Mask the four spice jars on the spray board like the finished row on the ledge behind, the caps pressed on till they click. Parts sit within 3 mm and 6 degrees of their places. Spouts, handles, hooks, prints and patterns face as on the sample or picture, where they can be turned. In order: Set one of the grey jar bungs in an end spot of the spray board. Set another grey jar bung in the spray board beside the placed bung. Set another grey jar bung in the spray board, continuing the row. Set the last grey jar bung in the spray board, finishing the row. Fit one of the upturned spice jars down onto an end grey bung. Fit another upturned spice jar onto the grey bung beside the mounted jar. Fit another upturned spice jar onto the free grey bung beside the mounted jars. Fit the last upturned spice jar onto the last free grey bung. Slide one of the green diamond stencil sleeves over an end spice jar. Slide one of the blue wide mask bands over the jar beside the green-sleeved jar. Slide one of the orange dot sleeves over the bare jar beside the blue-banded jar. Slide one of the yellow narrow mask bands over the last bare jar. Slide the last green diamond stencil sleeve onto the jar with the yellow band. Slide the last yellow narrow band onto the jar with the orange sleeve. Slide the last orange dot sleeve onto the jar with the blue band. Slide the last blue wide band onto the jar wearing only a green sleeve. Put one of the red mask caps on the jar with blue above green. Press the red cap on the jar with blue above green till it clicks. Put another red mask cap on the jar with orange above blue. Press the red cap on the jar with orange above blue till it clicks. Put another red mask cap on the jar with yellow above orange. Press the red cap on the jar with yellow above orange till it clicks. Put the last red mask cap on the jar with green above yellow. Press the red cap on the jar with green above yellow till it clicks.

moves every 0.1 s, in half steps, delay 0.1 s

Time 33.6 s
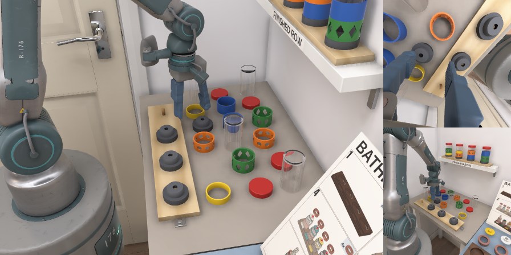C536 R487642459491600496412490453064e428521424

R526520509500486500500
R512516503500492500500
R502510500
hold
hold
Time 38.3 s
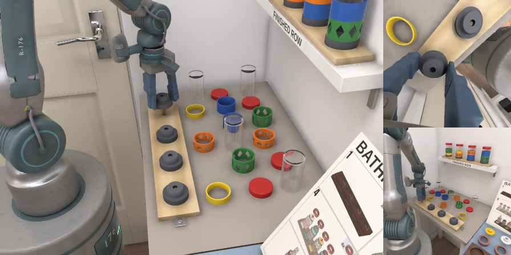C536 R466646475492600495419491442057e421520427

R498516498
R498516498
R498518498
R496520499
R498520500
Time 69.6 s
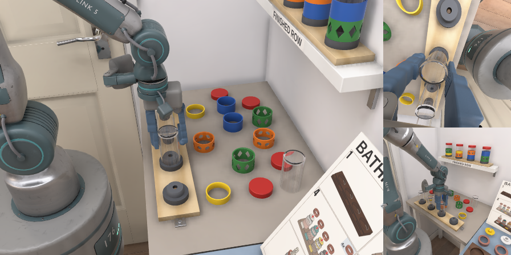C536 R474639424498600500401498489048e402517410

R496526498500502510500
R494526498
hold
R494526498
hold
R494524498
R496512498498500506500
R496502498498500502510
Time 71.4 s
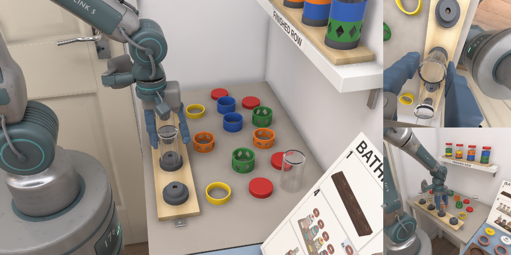C536 R473639424498600500401498490058e400517409

R498452500
R500436500
R504440500
R512458500
R526484502500500498500
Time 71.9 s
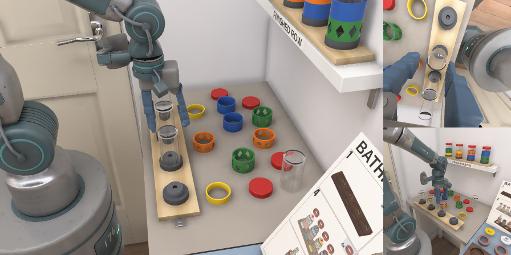C536 R474626424499600500401499489058e393518408

R534506504
R528516503500500498500
R518516501
R506514500
R500514500
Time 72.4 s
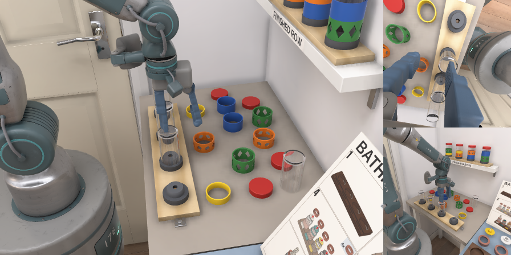C536 R481627425500600500401500489058e399517409

R498518500500500498500
R498522500
R498528500
R498534500
hold
hold
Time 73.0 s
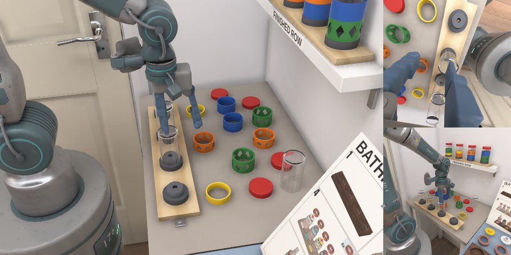C536 R481629425501600500401501489058e401517409

hold
R498514500
R498496500
R502482498502502500500
R510472497504504498500
R537472491508510499500
R566474486512516501500
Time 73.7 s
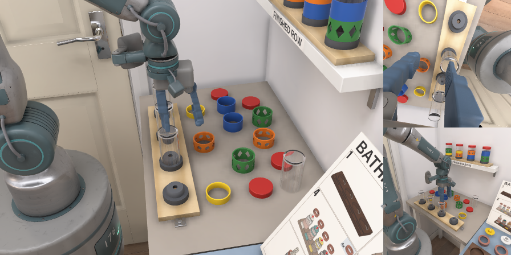C536 R482626425500600502400500491058e400518409

R591482479516522502500
R601490476518524500500
R604498475520524498500
R605500476520526497500
R607502477521526495500
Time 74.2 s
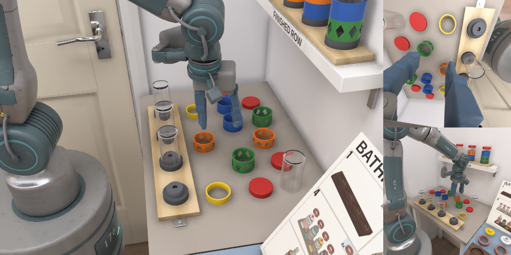C536 R503622420500599515400499508058e420518410

R608504482519526495500
R604508477519524494500
R599512479518524493500
R585516482515520492500
R565520486513516494500
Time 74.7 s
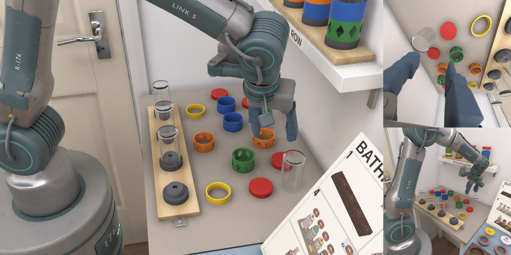C536 R534625413509594533405498532058e443525405

R539520493509510494500
R520516497503506495500
R506510500
hold
R498500501
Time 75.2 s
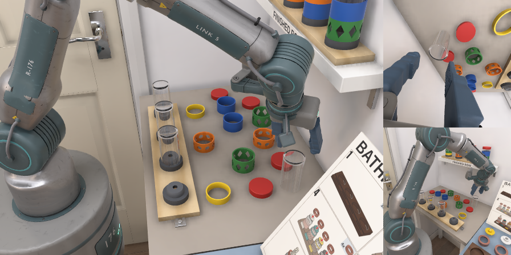C536 R544630411515591538408499540058e451528402

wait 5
R498498501
hold
hold
R499508503
R498520501
R500532500
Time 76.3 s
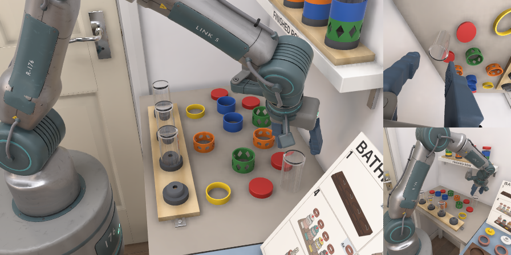C536 R545631411516591538408499540058e451529402

R500536500
R500538500
R499536498
R497530499
R498522501
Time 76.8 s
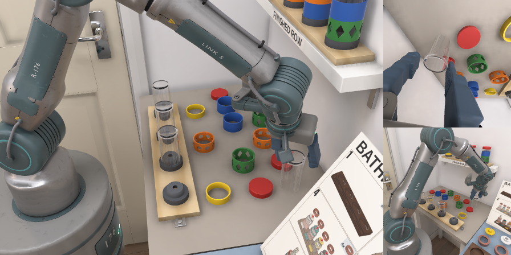C536 R545641411515591538408499540058e456531401

R500510500
R500504500500500500478
hold
R500498500
hold
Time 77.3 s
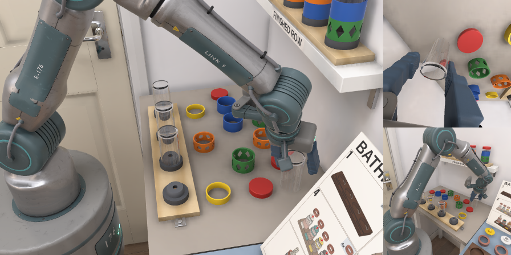C536 R545644411515591538408499540058e458532401

hold
hold
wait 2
R497486499
R496474500
R480462499
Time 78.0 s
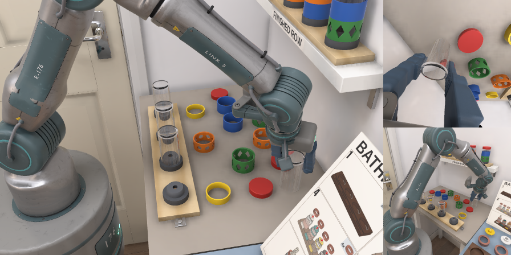C536 R545644411515591538408499540047e457532401

R460456495
R433456492
R413460490
R401468489
R398474487501500502500
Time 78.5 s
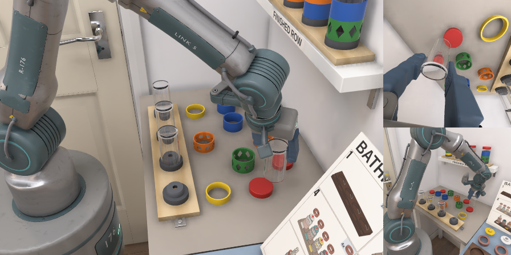C536 R533634409516591538408500540047e443525402

R396478488
R396478488
R394480488
R396484487
R396488487
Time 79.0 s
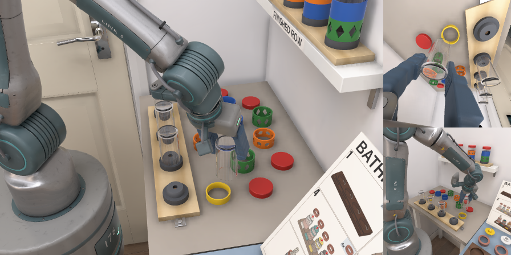C536 R505628406516591538409499540047e419518406

R401492488
R417500490
R437506493
R459512495
R477512496
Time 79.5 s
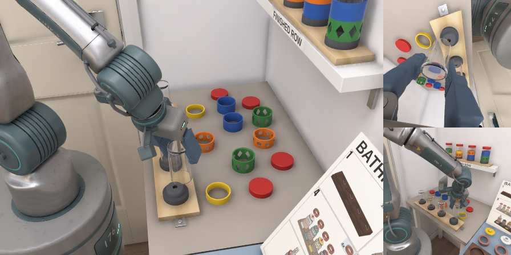C536 R484627403516591538409499540047e400517413

R490508497
R496504499
hold
hold
hold
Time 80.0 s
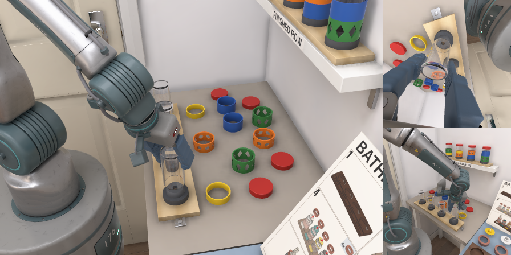C536 R480630402515591538408499540047e400517413

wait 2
R498508501
R498516501
R500520500
R500518500
R499520503
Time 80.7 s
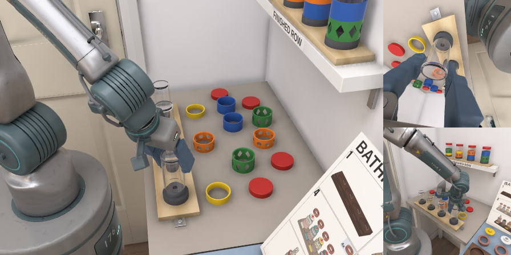C536 R480633402515591538408498540047e402517412

R497522503501500502500
R497524503501500504500
R498528505504500505500
R497524505504500505500
R498526505503500509500
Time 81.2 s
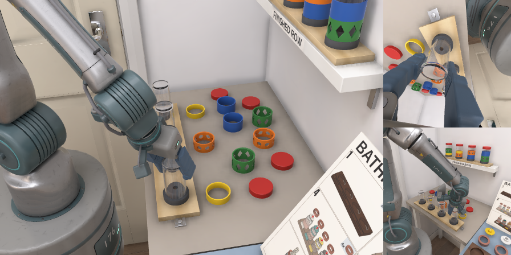C536 R480637402516591538408499540047e406517410

hold
hold
R499512503502500506500
R498502501501500504510
R497500499501500502500
R497498499
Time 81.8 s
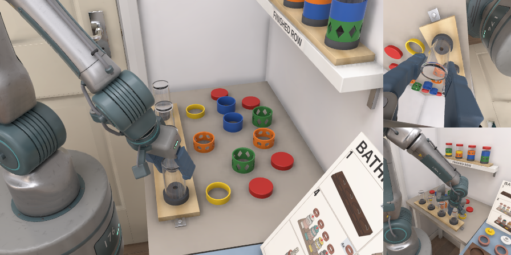C536 R480638402516591538408500540046e405517410

hold
hold
hold
R494496502
R492494503
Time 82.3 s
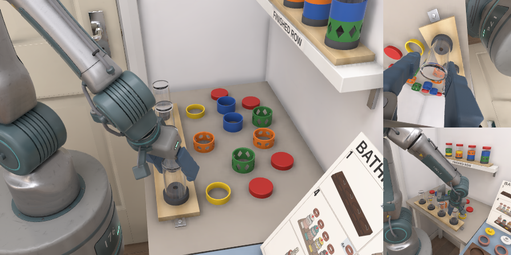C536 R480638402516591538408499540057e406517410

R494484502
R498472501
R500450500498500501500
R502436499494500502500
R504444494486500507500
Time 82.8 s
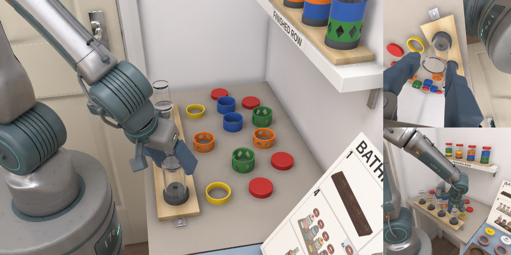C536 R479633402515591538408499540057e400517413

R511464490474500512500
R516484486468500513500
R517496485468500511500
R516508483467500511500
R509516483475500520500
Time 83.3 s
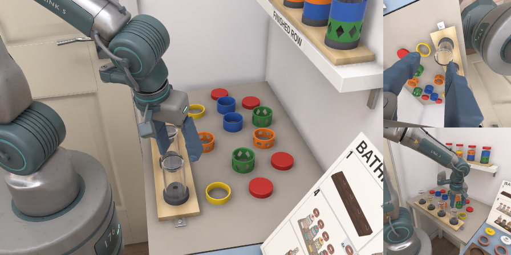C536 R482623400507598516409499541057e397518413

R509518491479500507500
R503518496490500503500
R497516499
R497516499500500500500
R500518500
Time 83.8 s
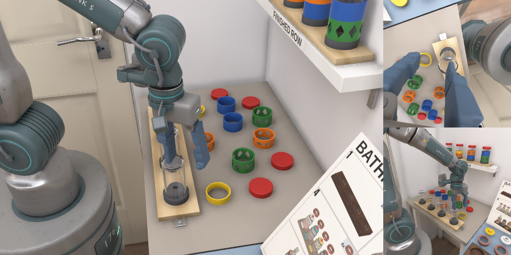C536 R485628397500600500409500541057e403517411

R498524501
R500530500
R500534500
hold
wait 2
R498514501
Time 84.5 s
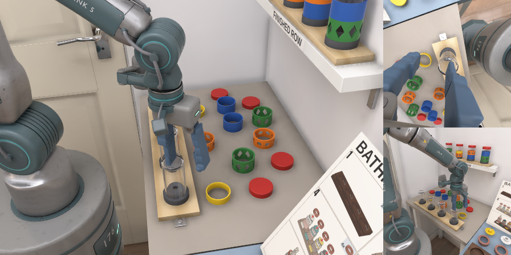C536 R485629397501600500409501541057e404517410

R500496500
R501484502
R505478506499500498506
R520482524
R540492541500500500500
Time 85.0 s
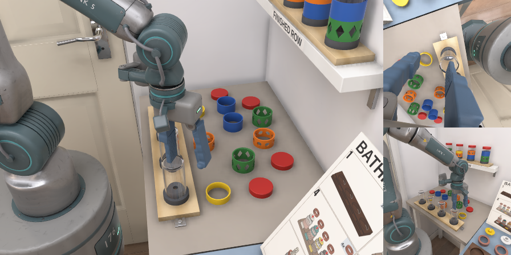C536 R486627398500600500409500541057e403517411

R559508555501500502500
R568524564
R571534568503500501500
R570538568
R567542564503500501500
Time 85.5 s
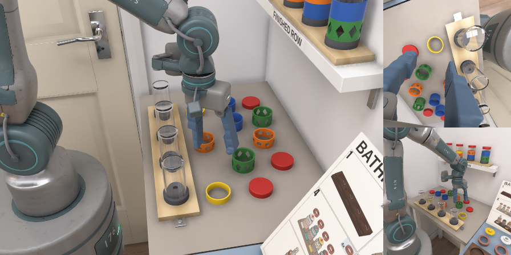C536 R501631412499600500409499541063e420518411

R562544559
R551542549
R536538534
R519530519
R508520509
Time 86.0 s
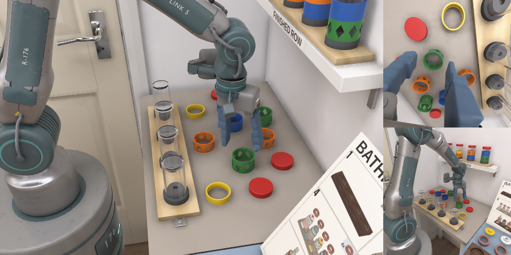C536 R516642426497600500409497541063e440524415

R502512503
hold
R499500498
hold
hold
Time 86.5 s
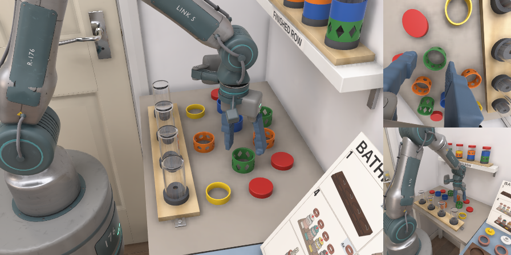C536 R518646428498600501409498541063e443525416

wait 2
R497508499
R497522499
R499534498
R502538499
R499532498
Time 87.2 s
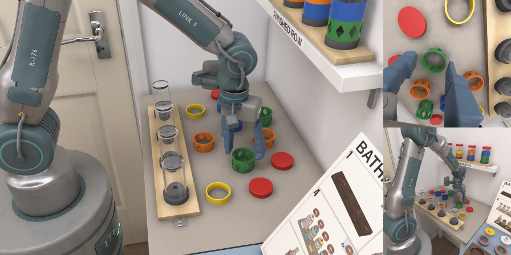C536 R518650428498600501409498541063e446526416

R499524498
R499514498
R499506498500500500488
hold
hold
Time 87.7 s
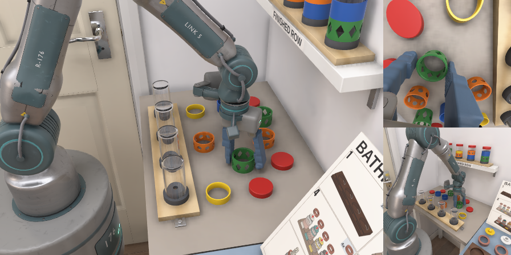C536 R518656427498600501409498541063e450528417

R500496500
hold
R499498498
R497498499500500500494
R497498499
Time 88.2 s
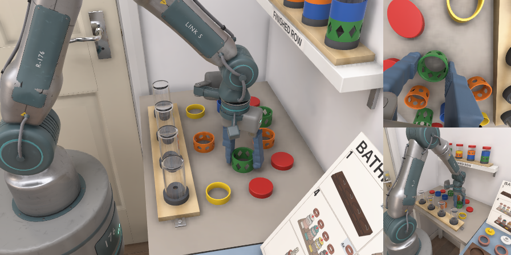C536 R518656427498600501409498541055e450528417

hold
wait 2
R499486498
R496472498
R488448493
R477430486
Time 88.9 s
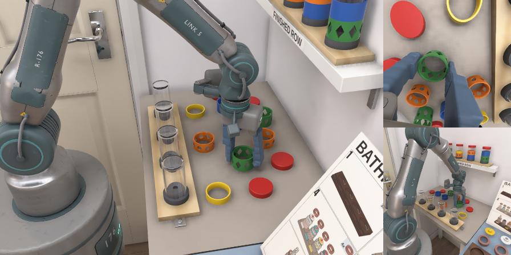C536 R518654427498600501409498541055e448527417

R459422472
R443426460
R432432455501502502500
R424440452
R421444450
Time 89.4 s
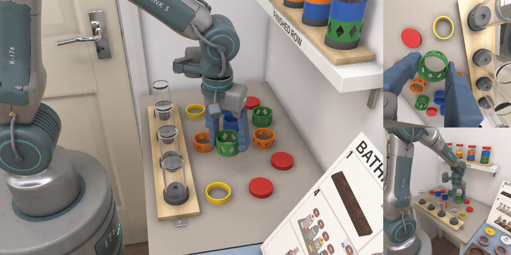C536 R507635420499600502409498542055e428520412

R421448449498502501500
R421454449
R424460449
R433472455499502503500
R446486464
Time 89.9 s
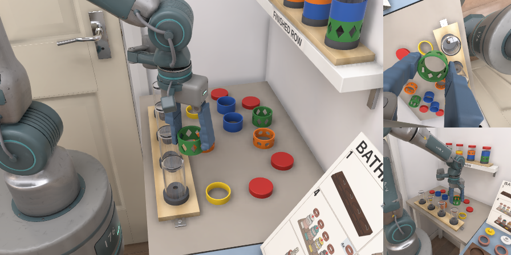C536 R486623406499600502410498543055e402517410

R465500478
R479508488
R489508495
R496504498
hold
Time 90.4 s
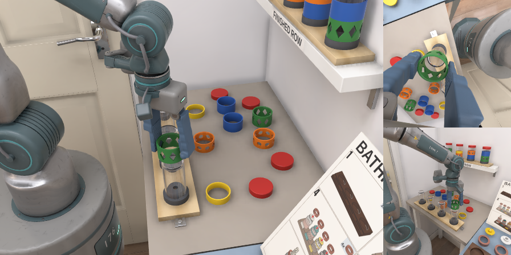C536 R478623401497600502410497543055e395518412

hold
hold
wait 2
R498508501
R498516501
R498520501
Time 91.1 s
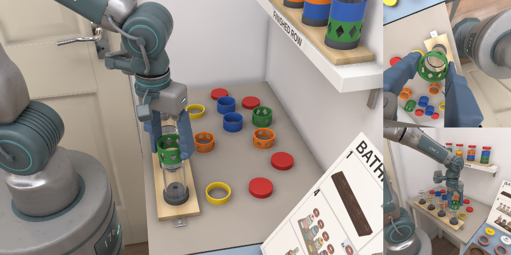C536 R478623401497600502410497544055e395518412

R498518501
R498520501
R498524501
R498538501
R497552500
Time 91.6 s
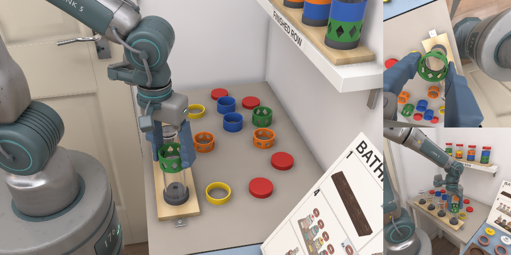C536 R478629401497600502410497544055e399517411

R497560500
R497560500
R497554500
R497546500
R498528501
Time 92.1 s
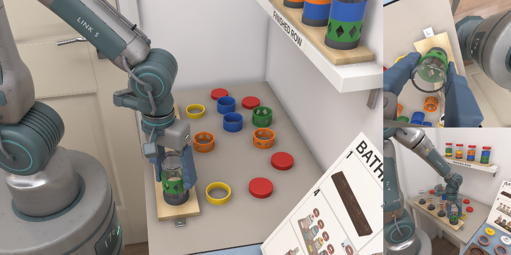C536 R478645401497600502410497544055e410517410

R498512501
hold
R497500500
hold
hold
R498500501500500500510
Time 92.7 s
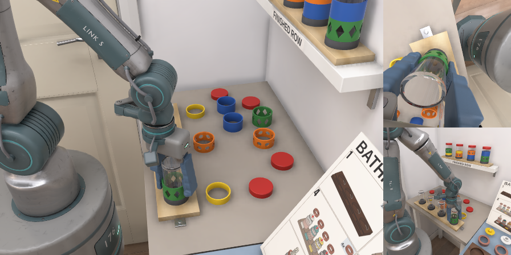C536 R478650401498600501410497544055e413518409

R498500501500500500507
hold
hold
hold
hold
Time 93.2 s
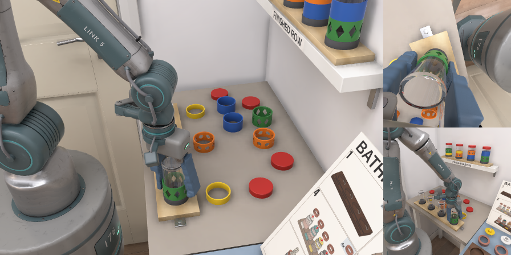C536 R478650401498600501410497544062e414518409

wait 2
R496496501
R494492502
R494482502
R498468501
R500442500
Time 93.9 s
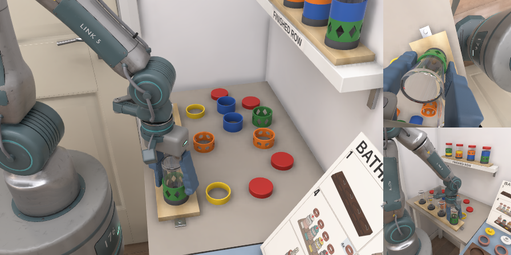C536 R477647401498600501410497544062e411517409

R498420501
R497414502
R501422509
R512440533500502500500
R523460559500504500500
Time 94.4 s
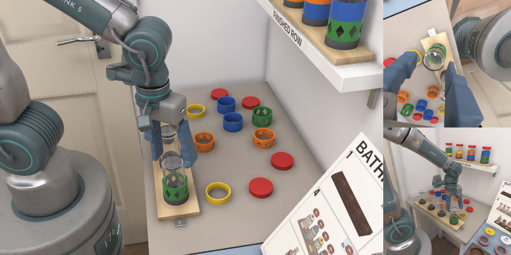C536 R478628403498600501410498544062e397518411

R531480583501506502500
R536496598501508502500
R539508604503508500500
R539514606502506499500
R538516605502508499500
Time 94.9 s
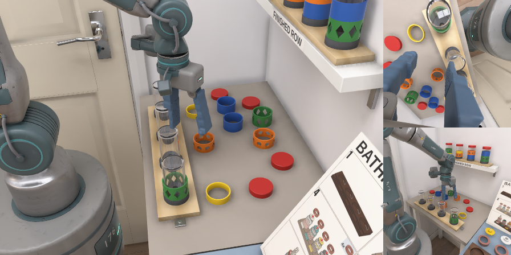C536 R486625424497600501413497549062e404517410

R536520603502508499500
R537522603504508499500
R538524603504508499500
R539524603503508500500
R538526602502506499500
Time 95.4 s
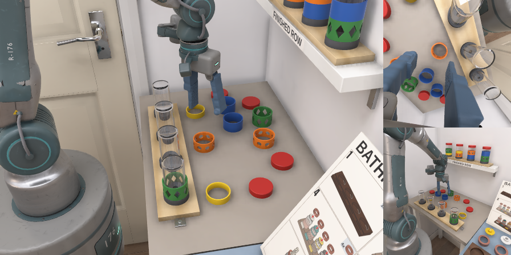C536 R497631454498600501417497555062e422519418

R538528601501506499500
R536530600503508497500
R538532598504508499500
R536534595503508500500
R532534581501506499500
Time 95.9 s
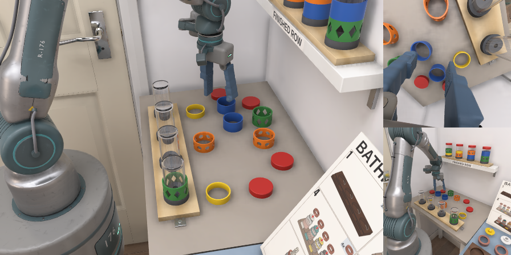C536 R508639480498600501420497560062e439526432

R522532563503504497500
R514526540
R507520521503502500500
R503512508
R500506503
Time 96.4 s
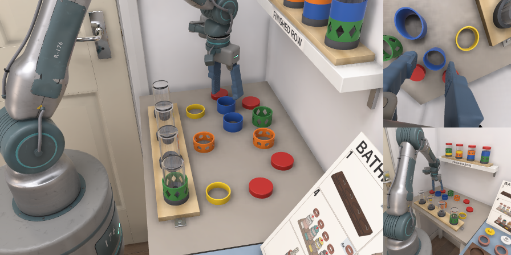C536 R512646493498600502422497563062e448533443

hold
hold
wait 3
R498496496
hold
hold
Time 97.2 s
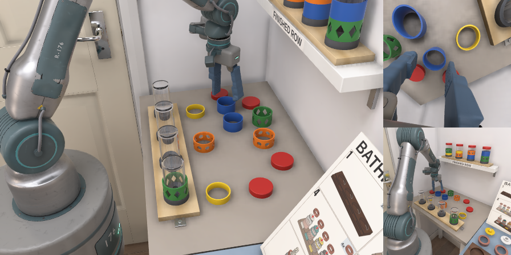C536 R513647493498600502422497563062e449533443

hold
R498508499
R498520499
R498532499
R498536496
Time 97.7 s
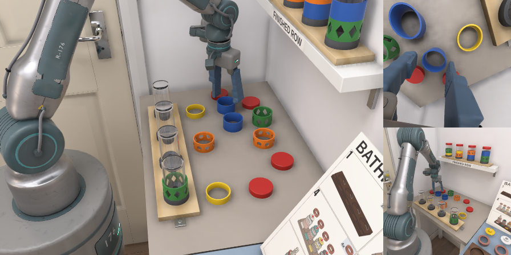C536 R513650493498600502422497563062e450534444

R498532496
R500522497
R498512499
R498504499500500500488
R500500497
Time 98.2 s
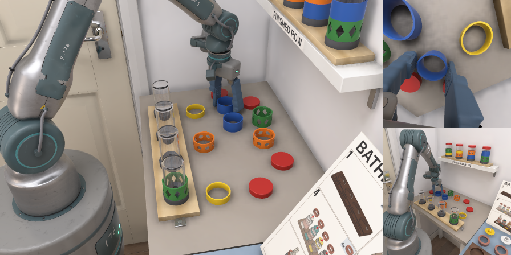C536 R513657493498600502422497563062e453536446

hold
hold
hold
hold
R498496499501500498493
R498496499501500498504
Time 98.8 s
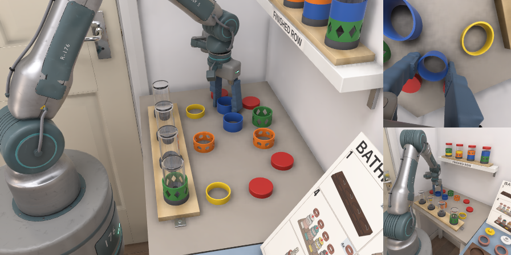C536 R513657492498600502422497563056e453537446

hold
hold
R498484499
R495468496
R487444481500504500500
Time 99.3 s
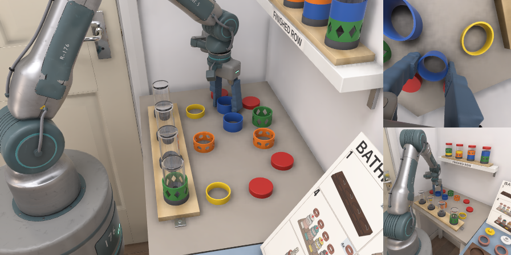C536 R513656492498600503422497563056e452536445

R476428463500510500500
R464426440500514500500
R454434424499518502500
R447442414499520502500
R445448411497522501500
